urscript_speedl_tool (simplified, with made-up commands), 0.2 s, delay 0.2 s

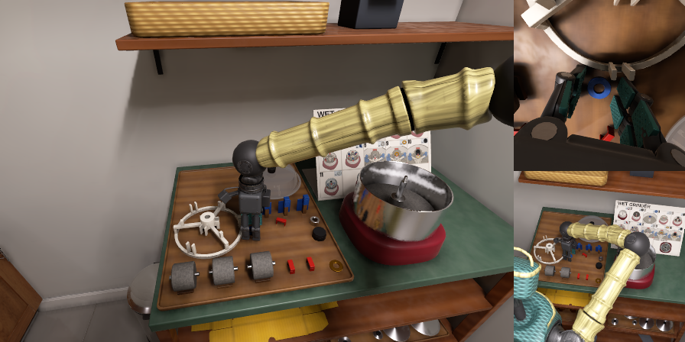R -13 542 511, 0 100 0, 11 0 99, 48. Base. Head 8 34. Camera 565, 0 56 83, 100 0 0

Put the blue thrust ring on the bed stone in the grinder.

speedl(in_tool([-0.002, -0.001, 0.001, 0.01, 0.01, 0.00]), a=5)
rq_move(254)
set_base([0.000, 0.000, 0.00])
set_head([0.00, 0.00])
